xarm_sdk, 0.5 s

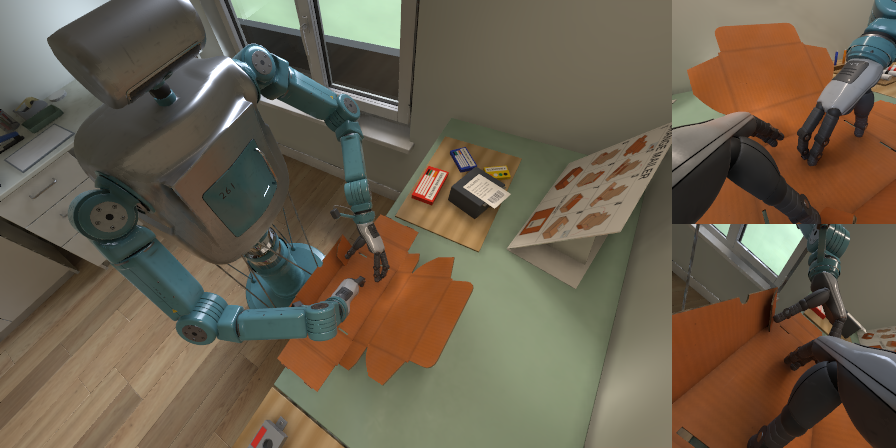R 436 -73 775, -6 5 -100, 9 99 4, 96, tips 15 -13 122, 21 106 124, 4 107 126. L 436 32 799, -13 -56 -82, -97 23 0, 96, tips 16 11 123, 21 -106 124, 4 -106 126. Base. Camera 655 -280 1638, -36 41 -84, 87 47 -15
right.set_servo_cartesian([436.0, -72.6, 775.4, 177.5, -3.8, 174.9])
right.set_gripper_position(850)
right.move_thumb(15.2, -12.7, 122.0)
right.move_index(21.3, 106.0, 124.1)
right.move_middle(4.3, 107.0, 125.6)
left.set_servo_cartesian([435.6, 31.5, 798.7, -179.9, -35.3, -103.2])
left.set_gripper_position(850)
left.move_thumb(15.7, 11.0, 123.4)
left.move_index(21.2, -105.7, 124.2)
left.move_middle(4.1, -106.0, 125.7)
base.move(0.0, 0.0, 0.0)

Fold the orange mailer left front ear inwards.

right.set_servo_cartesian([432.0, -74.5, 762.0, 178.2, -4.9, 175.3])
right.set_gripper_position(792)
right.move_thumb(13.4, -6.2, 123.0)
right.move_index(21.3, 106.2, 124.4)
right.move_middle(4.3, 97.9, 126.7)
left.set_servo_cartesian([431.9, 26.0, 794.6, -180.0, -34.8, -104.2])
left.move_thumb(16.2, 11.5, 123.5)
left.move_middle(4.2, -106.0, 125.7)
